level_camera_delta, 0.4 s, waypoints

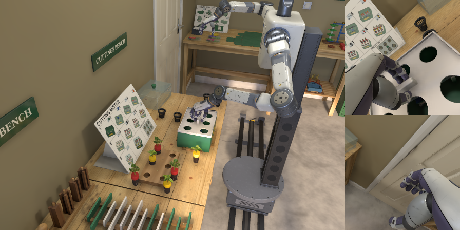R 264 591 2015, 0 100 0, -97 0 26, 65, tips 15 7 125, 21 87 125, 4 87 125, -12 88 122, -27 88 109. L 166 849 1281, -4 100 0, 96 4 -29, 21, tips 15 -28 124, 23 -65 125, 6 -65 126, -10 -40 62, -22 -39 56. Base. Camera 1771, 1 54 84, 100 -2 0

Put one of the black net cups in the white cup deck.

R500500500500500500499t501499500m500500500r500500500l500502500 L511472547499510499536t500518500i500481500m500482500r500500503l501500503 B500500500
